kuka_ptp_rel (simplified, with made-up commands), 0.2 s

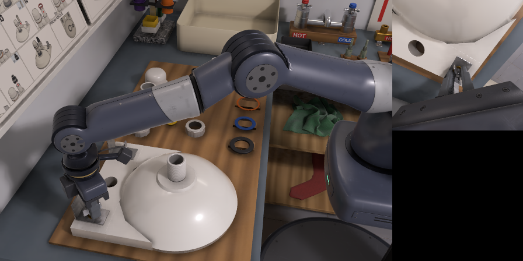R joints -24 79 23 0 78 157, 677 276 822, 0 0 -100, -74 68 -1, 18. Torso joints 490. Base. Camera 364 744 1494, 14 -75 -65, -98 -21 2

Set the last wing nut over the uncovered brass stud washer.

PTP_REL {A1 -0.01, A2 0.41, A3 -0.81, A4 -0.04, A5 0.78, A6 7.14}
GRIP(32.0)
